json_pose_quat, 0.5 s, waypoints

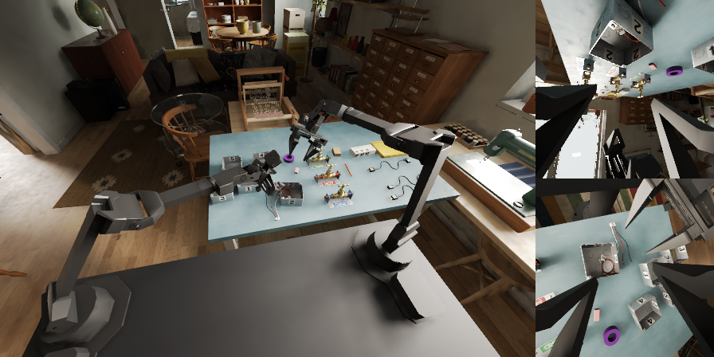R 427 -247 237, -19 46 -87, 9 89 46, 66. L 383 -162 166, 34 -73 -59, 94 29 18, 66. Camera -128 -16 727, 67 -13 -73, -19 -98 0
{"right": {"position": [0.427, -0.247, 0.237], "rotation": [0.103, -0.023, -0.965, -0.238], "gripper": 0.066}, "left": {"position": [0.383, -0.162, 0.166], "rotation": [0.405, 0.561, 0.693, -0.201], "gripper": 0.066}}

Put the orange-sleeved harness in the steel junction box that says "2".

{"done": true}
